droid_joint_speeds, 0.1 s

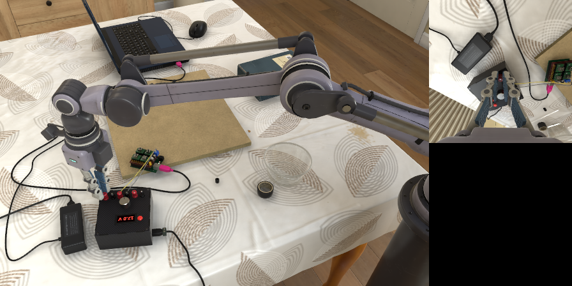R joints -13 71 102 0 90 17, 660 148 82, 0 1 -100, -8 -100 -1, 9. Camera 242 555 715, 26 -68 -69, -93 -36 -1

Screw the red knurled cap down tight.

[-0.02, 0.01, -0.01, 0.00, 0.00, -1.30, 0.87]
